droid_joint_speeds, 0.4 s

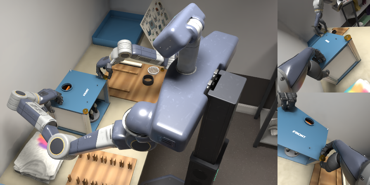R joints 47 49 -68 109 30 -89 36, 507 -174 1014, 0 1 -100, 100 4 0, 20, tips 10 28 124, 23 63 125, 6 64 125, -10 43 56, -22 42 51. L joints 22 71 -60 39 105 -86 -84, 600 104 1006, -1 -22 -98, 7 97 -22, 34, tips 15 -22 124, 20 -71 125, 4 -71 125, -12 -72 121, -27 -73 109. Torso joints 648. Base. Camera -188 720 2055, 34 -61 -72, -87 -48 0

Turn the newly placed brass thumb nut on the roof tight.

[0.00, 0.00, 0.00, 0.00, 0.00, 0.00, 0.00, 0.64, 0.005, -0.017, 0.000, 0.000, 0.015, 0.000, 0.000, 0.019, 0.001, 0.000, -0.003, 0.008, -0.002, 0.000, 0.006, 0.00, 0.00, 0.00, 0.01, 0.00, 0.00, 0.00, 0.63, 0.000, 0.000, 0.000, 0.000, 0.000, 0.000, 0.001, 0.003, -0.001, 0.000, 0.000, 0.000, 0.000, 0.000, 0.000, 0.000, 0.000, 0.000, 0.000]
